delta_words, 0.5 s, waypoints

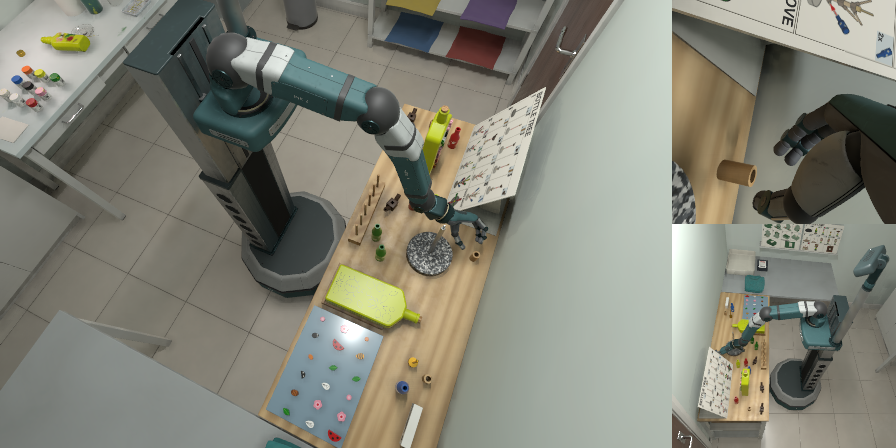R 368 1085 402, 32 68 -66, 92 -7 38, 40, tips 15 20 124, 21 74 125, 4 74 125. Base. Camera 1163, -5 91 40, 100 6 0

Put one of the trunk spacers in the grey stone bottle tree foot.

R right 14 down 9 near 3 ccw 1 tipleft 4 open 1t500500500i500501500m500500500 B500500500
